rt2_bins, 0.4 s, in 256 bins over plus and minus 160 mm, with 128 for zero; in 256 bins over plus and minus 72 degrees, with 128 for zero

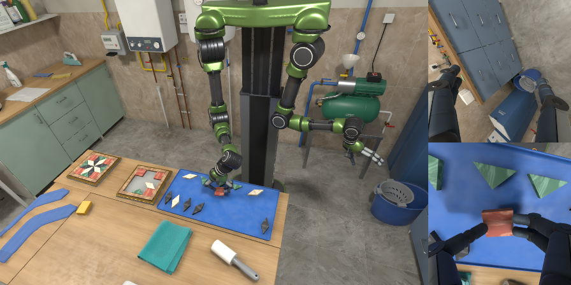R 472 -94 890, 1 0 -100, -25 97 0, 36, tips 0 -27 129, 12 27 131, -12 27 131. L 156 585 951, 17 68 -71, -48 -58 -66, 126, tips 0 75 145, 12 -74 147, -12 -74 147. Base. Camera 1182 211 1874, -70 -30 -65, -32 94 -9

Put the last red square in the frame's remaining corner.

0 143 53 134 128 128 124 212 128 130 127 128 126 127 128 126 127 128 128 128 128 128 128 0 128 128 128 128 128 128 128 128 128 128 128 128
